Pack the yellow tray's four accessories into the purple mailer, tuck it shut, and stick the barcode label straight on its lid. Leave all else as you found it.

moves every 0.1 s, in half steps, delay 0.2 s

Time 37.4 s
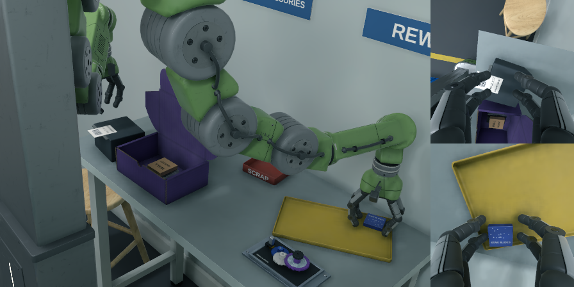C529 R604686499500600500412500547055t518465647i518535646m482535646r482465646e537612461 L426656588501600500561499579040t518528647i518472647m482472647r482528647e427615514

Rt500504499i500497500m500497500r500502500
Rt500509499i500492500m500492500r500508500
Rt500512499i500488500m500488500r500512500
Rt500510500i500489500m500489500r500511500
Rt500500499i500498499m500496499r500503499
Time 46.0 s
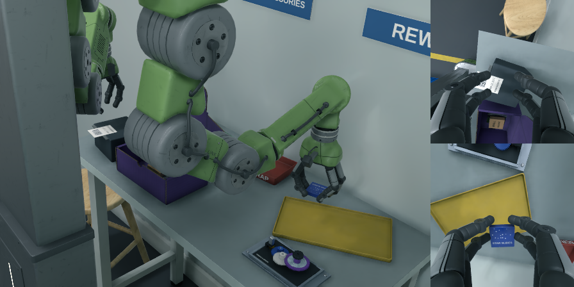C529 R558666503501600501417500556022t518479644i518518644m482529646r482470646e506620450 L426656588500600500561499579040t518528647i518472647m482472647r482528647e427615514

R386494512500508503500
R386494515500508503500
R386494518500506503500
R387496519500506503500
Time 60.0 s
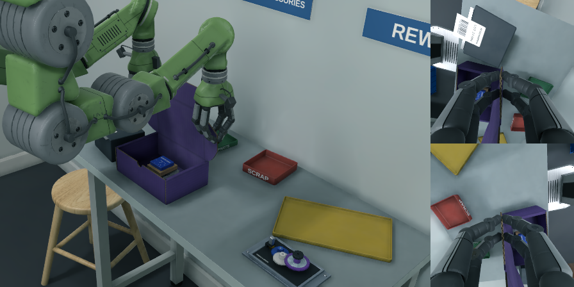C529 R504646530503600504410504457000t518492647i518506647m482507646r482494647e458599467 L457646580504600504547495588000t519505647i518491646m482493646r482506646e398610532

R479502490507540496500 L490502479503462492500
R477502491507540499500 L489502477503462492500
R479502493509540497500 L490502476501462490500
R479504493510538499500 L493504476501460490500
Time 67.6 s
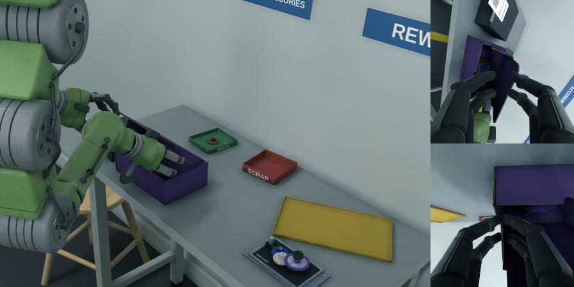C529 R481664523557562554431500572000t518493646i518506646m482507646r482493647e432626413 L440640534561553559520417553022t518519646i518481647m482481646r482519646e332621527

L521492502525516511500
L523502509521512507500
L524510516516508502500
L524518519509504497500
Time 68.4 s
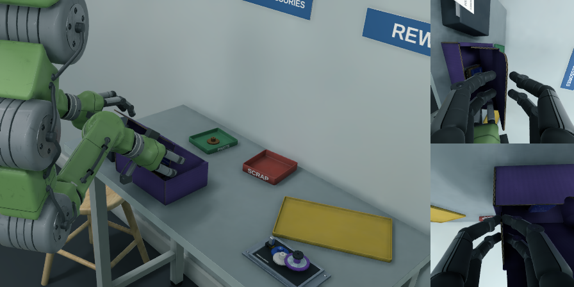C529 R481664523557562554431500572000t518493646i518506646m482507646r482494647e432626413 L448641538565544562532410530022t518519646i518481647m482481646r482519646e335624522

Lt500496500i500505500m500504500r500495500
hold
Lt500496500i500505500m500504500r500495500
Lt500496500i500505500m500504500r500495500
Lt500496500i500505500m500504500r500495500
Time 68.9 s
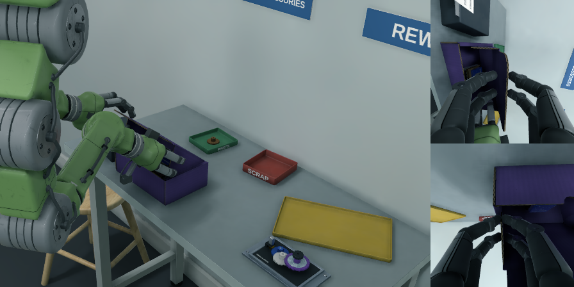C529 R481664523557562554431500572000t518493646i518506646m482507646r482494647e432626413 L448641538565544562532410530015t518516646i518485647m482484646r482515647e335624522

Lt500496500i500505500m500504500r500500499
Ri499482491r499519490 Lt500496500i500505500m500505500r500501500
Lt500501500i500505500m500505500r500502500
Lt500501500i500505500m500505500
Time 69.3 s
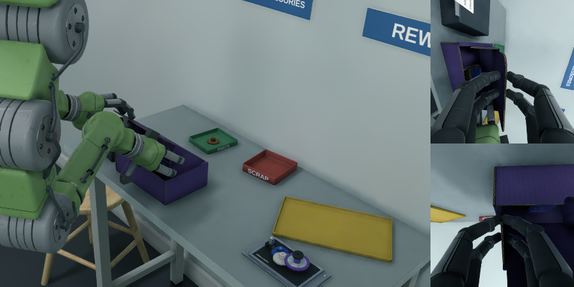C529 R481664523557562554431500572000t518493646i518506646m482507646r482494647e432626413 L448641538565544562532410530005t518511647i518491647m482489646r482512646e335624522

Lm500505500
Lt500493498i500508496m500507497r500491497
Lt500486494i500517490m500515491r500481492
Lt500481491i500524485m500522486r500475487
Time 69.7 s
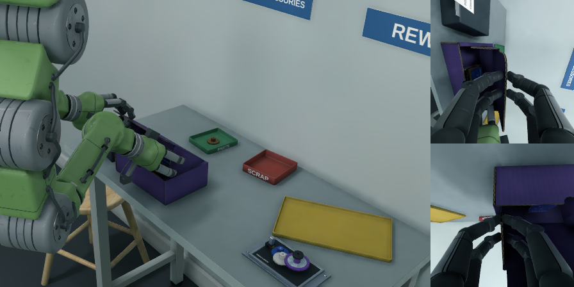C529 R481664523557562554431500572000t518493646i518506646m482507646r482494647e432626413 L448641538565544562532410530002t518512647i518495647m482495647r482513647e335624522

Lm500521487
Lm500520488r500478488
hold
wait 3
L501500501
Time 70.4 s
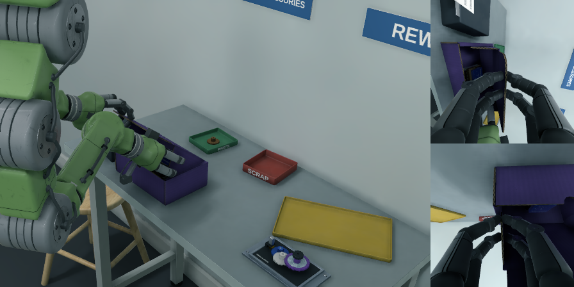C529 R481664523557562554431500572000t518493646i518506646m482507646r482494647e432626413 L448641538565544562532410530000t518509646i518496646m482496645r482510645e335624522

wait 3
Rt500508496i500490495m500491496r500511495
Rt500501500i500499500m500499500r500501500
Rt500499500i500501500m500501500r500499500
Rt500499500i500501500m500501500r500499500
Rt500498499i500502499m500502499r500498499
Rt500498500i500502500m500502500
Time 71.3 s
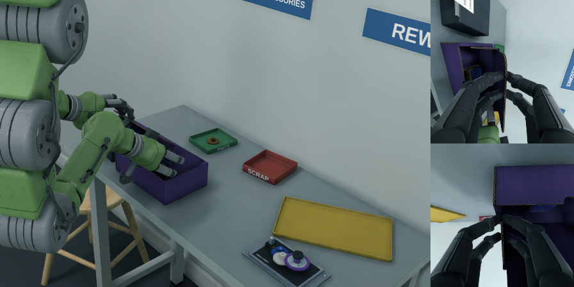C529 R481664523557562554431500572001t518490646i518508647m482509646r482491647e432626413 L448641538565544562532410530000t518510646i518496646m482496645r482510645e335624521

Rt500495500i500506500m500504500r500494500
Rm500504500r500495500
Rt500498500m500503500
hold
R493492493t500496500i500506500m500506500r500495500
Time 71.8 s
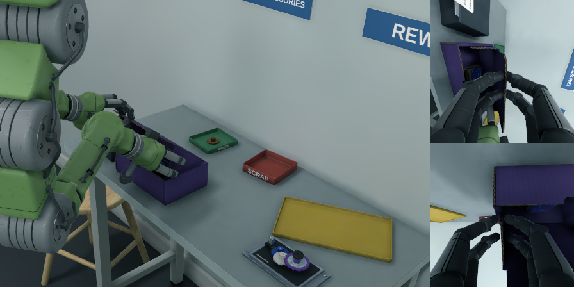C529 R481664523557562554431500572012t518486646i518513646m482513646r482486647e432626413 L448641538565544562532410530000t518510646i518496646m482496645r482510645e335624521

R479476476i500505500 Lt500483491i500522487m500519489
R469464463t500495500i500505500m500505500r500495500
R471462456t500492500i500508500m500508500r500492500
R493468448t500487500i500513500m500513500r500487500
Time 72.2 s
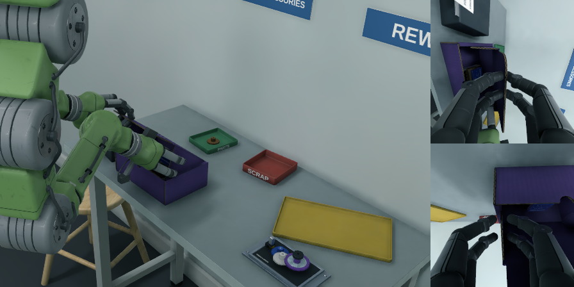C529 R478661520557562554431500572020t518482646i518518646m482518646r482482647e433624408 L448641538565544562532410530000t518509646i518496646m482496645r482510645e335624521

R532482435t500484500i500516500m500516500r500484500e458484446
R564490440499500501500t500483500i500518500m500518500r500482500e425498473 Le501502501
R577484467494500506500t500483500i500518500m500518500r500482500
R576472506490500510500t500485500i500516500m500516500r500484500
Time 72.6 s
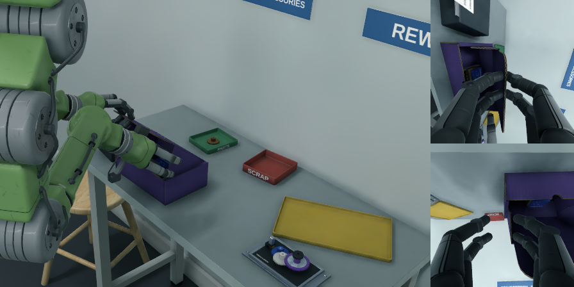C529 R480656508557562554431500572050t518466646i518532647m482532646r482468647e426621399 L448642538565544562532410530000t518509646i518496646m482496645r482510645e335625521

R578466544484500515500t500491500
R572464567480502517500
R559466577479504515500
R539476577477510514500 L500502500504500496500
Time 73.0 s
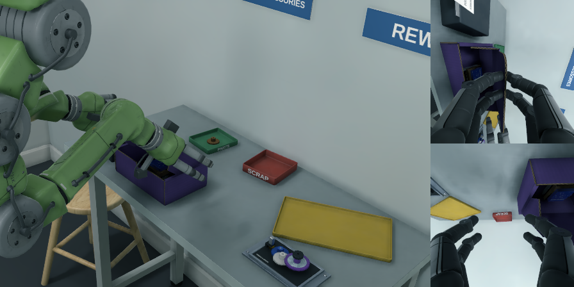C529 R495650511551571549431500572084t518450646i518550647m482550646r482450647e426625420 L448641538565544562532410530000t518509646i518496646m482496645r482510645e335624521

R515488578476516510500 L497508497514500486500
R494500579475520506500 L494514494520500477500
R478510580473524501500 L493516493523500475500
R470514580472526500500 L494516494524500473500
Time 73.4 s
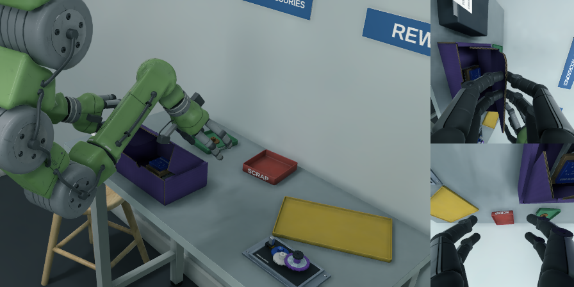C529 R502647526548582532437506577085t518449646i518551647m482551646r482449647e440623445 L448642538567536565527407525000t518509646i518496646m482496645r482510645e334624525

R467516580472526500500 L494518494526500475500
R468518579472526500500 L493518493526500475500t500482490m500518490
R470518578472524500500 L493518493523502475500
R471520573475522500500 L494514491519502479500
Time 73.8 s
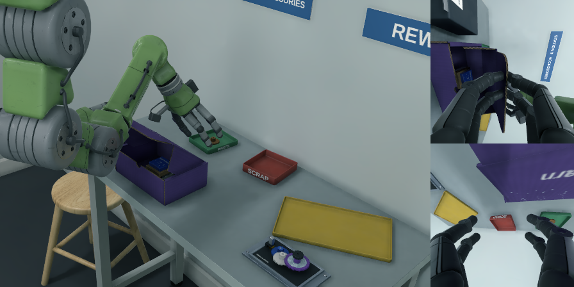C529 R497650542552585506452523585085t518449646i518551647m482551646r482449647e445615470 L447645537571513569509401508000t518510646i518496645m482497645r482510645e336625530

R473524563479520501500 L497508494511500489500
R479536547484516504500
R487550521490512507500 L500500497501500499500
R492552500496506507500
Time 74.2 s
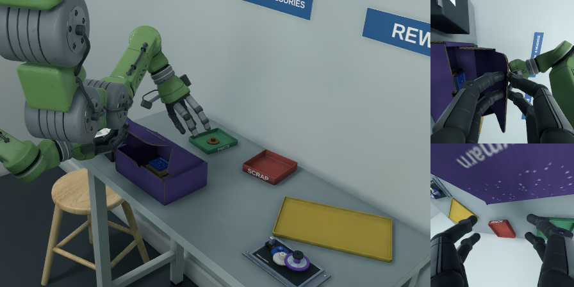C529 R491655556551584482466539586085t518449646i518551647m482551646r482449647e446604493 L446647536572497569498400498000t518510646i518496645m482497645r482511646e338627531

R489538489
R487520487
hold
R499502496
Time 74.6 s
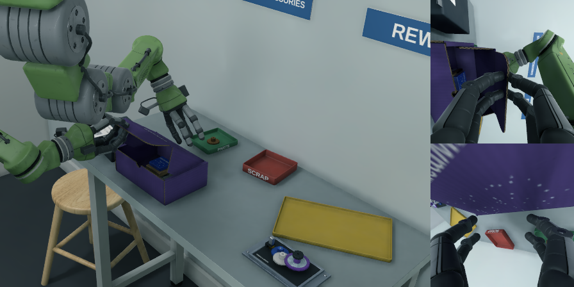C529 R488665557547585477469541586085t518449646i518551647m482551646r482449647e446605495 L446647536572497569498400498000t518510646i518496645m482497645r482511646e338627531

Li500521488m500517491r500477487
hold
hold
hold
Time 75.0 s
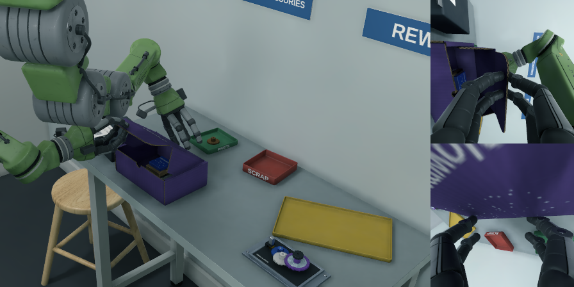C529 R488665557547585477468541586085t518449646i518551647m482551646r482449647e446605495 L446647536572497569498400498000t518510646i518496645m482497645r482511646e338627531

R503498497
L500498494
hold
hold
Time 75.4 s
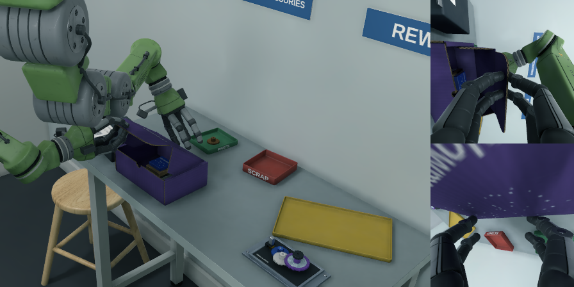C529 R488665557547585477468541586085t518449646i518551647m482551646r482449647e446605495 L446647536572497569498400498000t518510646i518496645m482497645r482511646e338627531

hold
L500508494t500480489r500476487
L499518493
L500522494
L501522496
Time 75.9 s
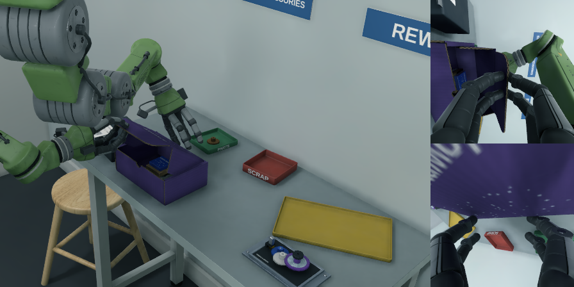C529 R488665557547585477468541586085t518449646i518551647m482551646r482449647e446605495 L446648536572497569498400498000t518510646i518496645m482497645r482510646e338627531

L504524499i500520489m500516492
L507526501
L510528504
L511526506
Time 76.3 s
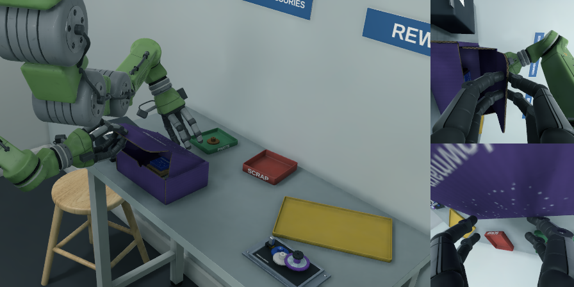C529 R488665557547585477468540586086t518449646i518552647m482551646r482449647e446605495 L445652535572496569497400497000t518510646i518497645m482497644r482510645e340628530

Ri500498500 L514524509
Ri500497500 L514522509t500486493i500516492m500513494r500483492
L510516504t500496498i500506497m500505498r500495498
Ri500496500 Lt500501500i500501499m500501499r500501500
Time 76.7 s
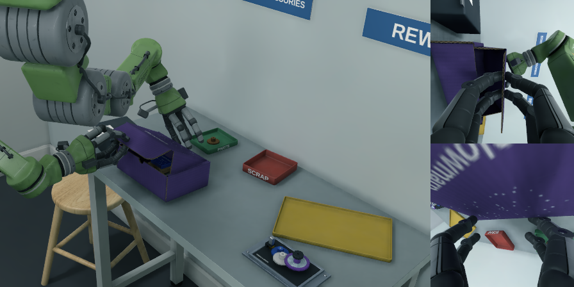C529 R489665557548585477469540586088t518449646i518553647m482551646r482449647e446605495 L447657537572496569497400497000t518508645i518495646m482495646r482508644e340629528

Lt500502501i500500499m500501499r500502501
Lt500503501i500500499m500500499r500503501
Ri500496500 Lt500503500i500499499m500499499
Lt500502500r500502500
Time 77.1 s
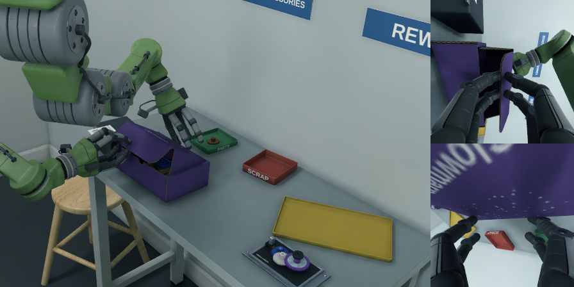C529 R489665557547585477469540586087t518449646i518552646m482551646r482449647e446605495 L448659537572496569497400497001t518511645i518494646m482494646r482511645e341629527

Ri500499500
Ri500500501 L500502500t500502500i500496500m500496500r500503500
L500510500497500506500t500510501i500486501m500487501r500510501
Ri500501500 L500518500491500511500t500511501m500487502r500512501
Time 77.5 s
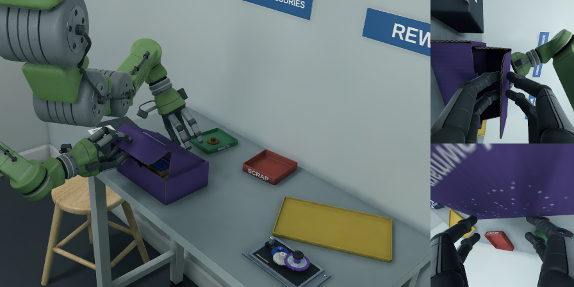C529 R488665557547585477468541586085t518449646i518550646m482551646r482449647e446605495 L448658537572496569497400497005t518514646i518493645m482493645r482514645e341629527

R499498496501502501500 L500524500487500513500t500510500i500490501m500490501r500511501
R500498494 L500526500486500514500r500507500
R500500494504504501500 L506524503481500521500t500500499i500503499m500503499r500500499
R500500494506504500500 L508522509476498527500t500489498i500513496m500513496r500485497
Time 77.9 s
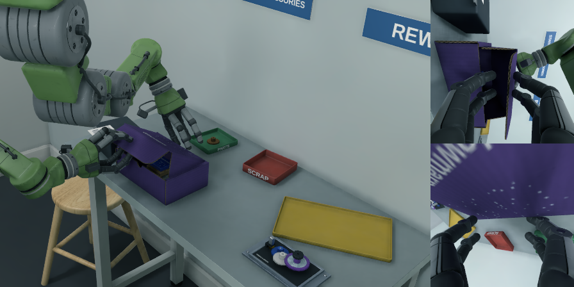C529 R488665556546586477469540586086t518449646i518551647m482551646r482449647e446605495 L448662537572505569504400503033t518528646i518480647m482480646r482529646e340629527

L510514510474498528500t500491499i500509497m500509497r500488498
R499500496 L510506507473500530500t500494500m500505499
L510504507472500531500t500497500i500504499m500504499r500492500
Ri500495500 L513504510470500530500t500496500i500507498m500507498r500491500
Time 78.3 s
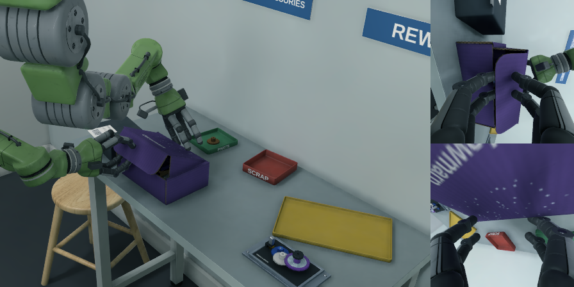C529 R489665556546586478471538588089t518449646i518554647m482551646r482449647e446606494 L449666538570527567520404518020t518522645i518486645m482486645r482525644e337627524

Ri500493500 L514508511472500531500t500496500i500510497m500510497r500490500
Ri500491500 L515514513473500530500t500496500i500513495m500513495r500490499
Ri500488500 L514530511479500524500i500516494m500516494r500490499
Ri500485500 L514544511484500515500t500497501i500519493m500519493r500490500
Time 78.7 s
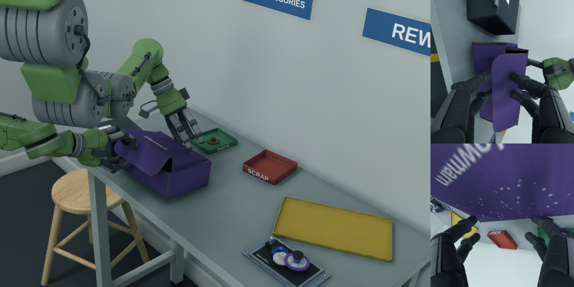C529 R490665556548585478474537589094t518449646i518559646m482551646r482449647e447606495 L449666539563549560536413534023t518518643i518479648m482479648r482521643e336627518

Ri500483500 L513550510489500511500t500497501i500522492m500522492r500490500
Ri500479501 L513542507491500508500i500525491m500525491r500490500
Ri500476501 L516524504493500507500t500499501r500491499
Ri500474501 Lt500500502i500524492m500524492r500493500
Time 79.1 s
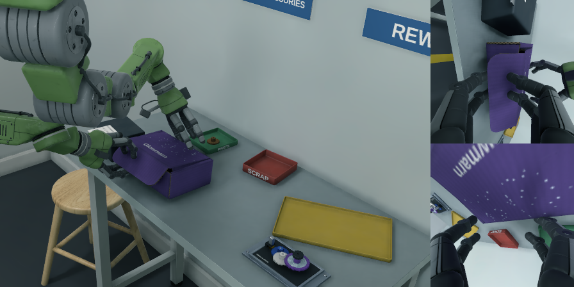C529 R491664557548585478476537590098t518449646i518563645m482551646r482449647e447606495 L448674539559558556543419540023t518514641i518475648m482475648r482516642e337627516

Ri500472500 Lt500501502i500523492m500523492r500494500
Ri500471500 L517504506i500522492
Ri500469500 Li500522493m500522493r500495501
Ri500468500 Li500523492m500523492
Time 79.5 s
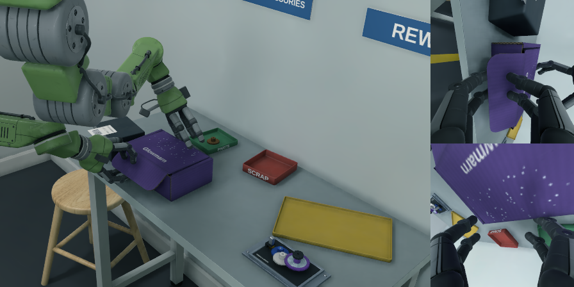C529 R490664557548585478477536590096t518449646i518561645m482551646r482449647e447606495 L448675539558560556543420541023t518514641i518475648m482475648r482516642e337627516

R490510493i500466499 L510504501499502501500i500524492m500524492r500494501
R496508501i500465499 L501504496501502499500
R501508504i500466498 L494504491503502497500
R504506504 L490504490504500496500t500498500i500520492m500520492r500491498
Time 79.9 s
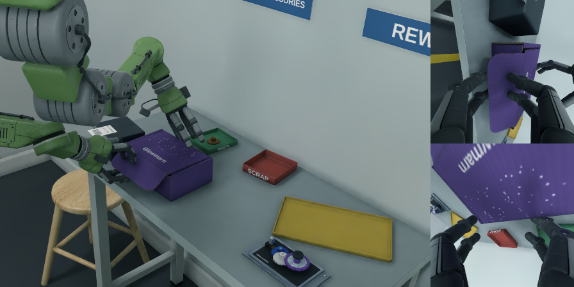C529 R490664558547585478475536590087t518449646i518553646m482551646r482449647e447605496 L448675538559558556542419540020t518515643i518479647m482479647r482517643e336627517

R506504500493492504500 L490506493511500492500t500490496i500523489m500523489r500480493
R506502500494492503500i500483498 L493508496520500483500t500487494i500522488m500522488r500475490
R503502500494492503500i500492499 L496506496524500476500t500487494
R501500499494494500500i500498501 L496506496526500475500i500516492m500516492r500474489
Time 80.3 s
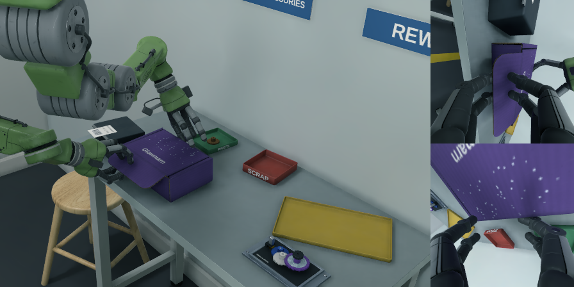C529 R492665560546586478472538588067t518449646i518532645m482551646r482449647e448603499 L446675537565547560535412532005t518515643i518494642m482494642r482518644e335627523

Ri500504501 L496504496526500475500i500513493m500513493
Ri500507502 L496504496527500473500i500512494m500512494r500477489
R499500496499498501500i500510501 L496504496527500470500
Ri500512501 L497502494526500472500t500490496r500481491
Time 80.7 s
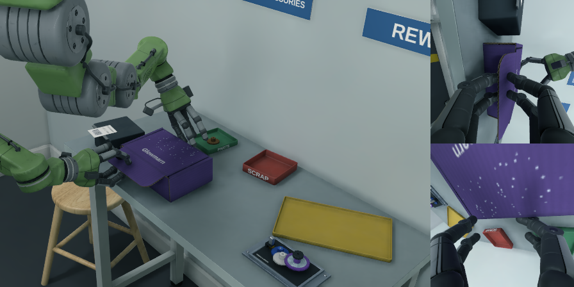C529 R492665560547585477470540586069t518449646i518534646m482551646r482449647e448602499 L446675537571522567516402514001t518513643i518497641m482497641r482514643e340629527

Ri500512500 L497500494518500482500t500492496i500510495m500510495r500484492
Ri500510500 L499500496507500493500t500493497i500508496m500508496r500486493
Lt500494498i500506498m500506498r500488495
Lt500493497i500508496m500508496r500486493
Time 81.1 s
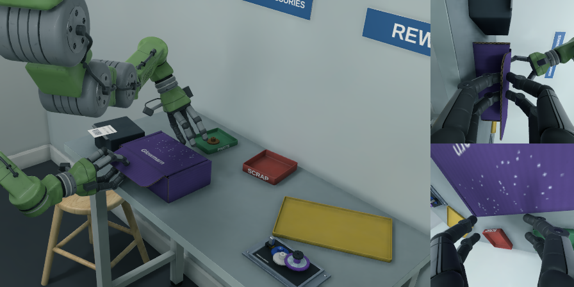C529 R492665560547585476469541586083t518449646i518548647m482551646r482449647e448602500 L446675537573503568502400502000t518512643i518497640m482497641r482512643e344631526

Lt500490495i500511494m500511494r500483491
Li500512494m500512494r500482491
Lt500490495
Lr500482491
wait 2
R497498491 L496486496
R496498487500502500500 L494474494500502500500t500490495
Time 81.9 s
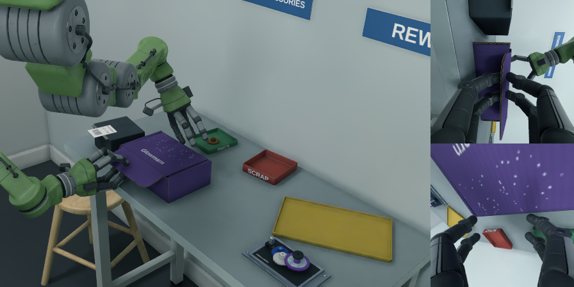C529 R492665560547585476469541586085t518449646i518550647m482551646r482449647e448602500 L446675537573503568502400502000t518512643i518497641m482497641r482512643e344631526

R493498484 L497470494501502499500
R492498486 L500470497503502497500i500511495r500482490
R494498491501502499500 L503470500504502496500
L506472503i500510495
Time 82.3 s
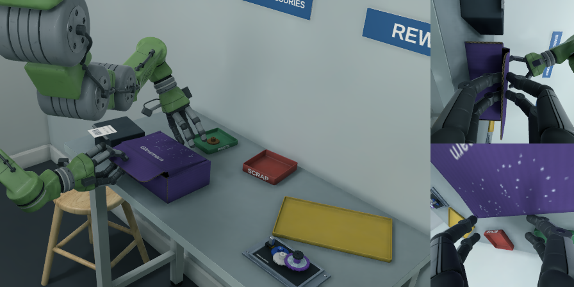C529 R490665558546585476469541586085t518449646i518550647m482551646r482449647e447603497 L445669536574502568502400502000t518512643i518498640m482497641r482512643e342630528

R500498497 L504482501503500497500m500511495
hold
Lm500510495
Li500509496
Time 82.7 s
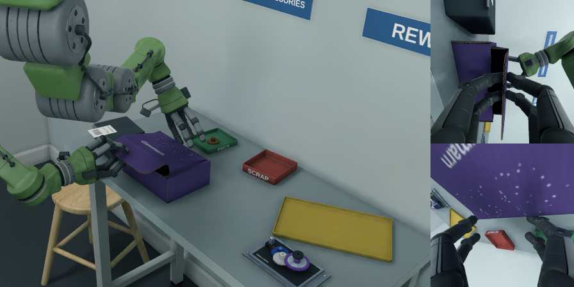C529 R490665558547585476470540586085t518449646i518551647m482551646r482449647e447604497 L446666537574500567500400500000t518512643i518498640m482498641r482512643e341629528

L503498497
L506490500503500500500
L508484503506500497500
Ri500500499 L510480504506500494500r500481490
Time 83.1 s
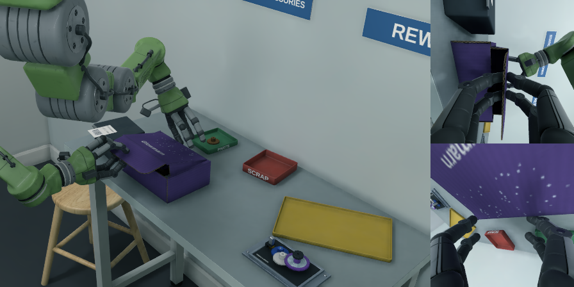C529 R490665558547585476470540587086t518449646i518551647m482551646r482449647e447604497 L447665537574499567499400499000t518512642i518498640m482498641r482512643e341629527

L511482506506500494500t500490495
L513482507506502494500
L514484509506502494500
L515488510507500493500
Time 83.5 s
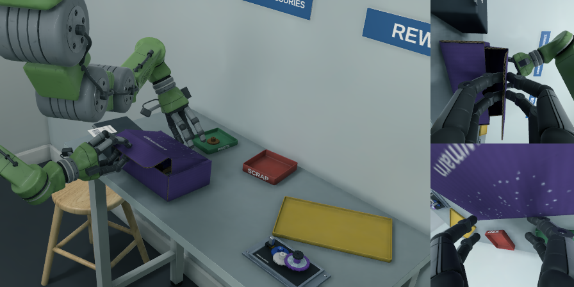C529 R491665558547585476471540587087t518449646i518552646m482551646r482449647e447604497 L448661539574493567495400495000t518512642i518498640m482498641r482512643e340630525

L517490511509500492500
L520494514509500492500
Ri500498500 L520500514509500492500i500509496r500481489
hold
